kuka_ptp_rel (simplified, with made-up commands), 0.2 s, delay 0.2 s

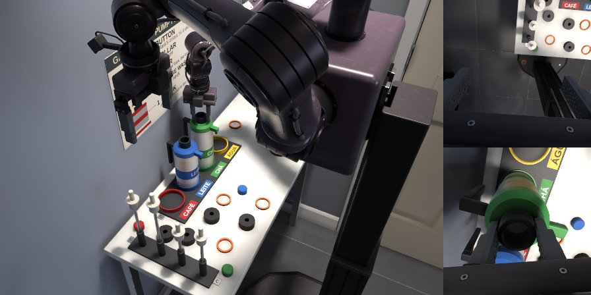R joints 90 33 -118 83 -62 3 -149, 519 -193 238, 1 0 -100, -94 -34 0, 41. L joints 10 141 21 125 -78 58 137, 333 294 635, 0 0 -100, 0 -100 0, 110. Torso joints 944. Base. Camera -79 767 1111, 35 -65 -67, -88 -47 0

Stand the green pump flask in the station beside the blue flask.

R: PTP_REL {A1 0.09, A2 0.15, A3 0.03, A4 0.30, A5 -0.05, A6 -0.11, A7 0.11}
R: GRIP(56.9)
L: PTP_REL {A1 0.26, A2 -0.08, A3 -0.05, A4 0.16, A5 -0.11, A6 0.04, A7 -0.04}
